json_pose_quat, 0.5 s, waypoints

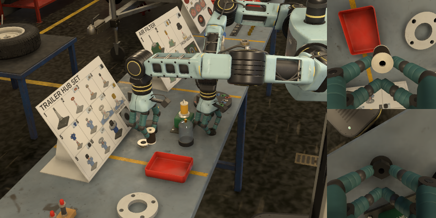R 397 14 18, -1 0 -100, 63 78 -1, 18, tips 19 -17 130, 19 17 130, -19 6 126, -19 -5 126. L 578 313 191, 0 0 -100, 36 93 0, 22, tips 18 20 131, 19 -18 130, -19 -5 125, -19 5 125. Base. Camera 340 1418 904, 14 -86 -50, -99 -14 -4
{"right": {"position": [0.397, 0.014, 0.018], "rotation": [0.002, -0.335, -0.942, 0.002], "gripper": 0.018, "thumb": [0.019, -0.017, 0.130], "index": [0.019, 0.017, 0.130], "middle": [-0.019, 0.006, 0.126], "ring": [-0.019, -0.005, 0.126]}, "left": {"position": [0.578, 0.313, 0.191], "rotation": [0.001, -0.185, -0.983, 0.000], "gripper": 0.022, "thumb": [0.018, 0.020, 0.131], "index": [0.019, -0.018, 0.130], "middle": [-0.019, -0.005, 0.125], "ring": [-0.019, 0.005, 0.125]}, "base": [0.000, 0.000, 0.000]}

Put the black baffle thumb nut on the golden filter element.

{"right": {"position": [0.398, 0.015, 0.050], "rotation": [0.002, -0.297, -0.955, 0.003], "gripper": 0.002, "thumb": [0.019, 0.006, 0.119], "index": [0.019, -0.018, 0.110], "middle": [-0.019, -0.015, 0.113], "ring": [-0.019, 0.015, 0.113]}, "left": {"gripper": 0.007, "thumb": [0.018, -0.005, 0.120], "index": [0.018, 0.018, 0.108], "middle": [-0.019, 0.014, 0.113], "ring": [-0.019, -0.014, 0.112]}}
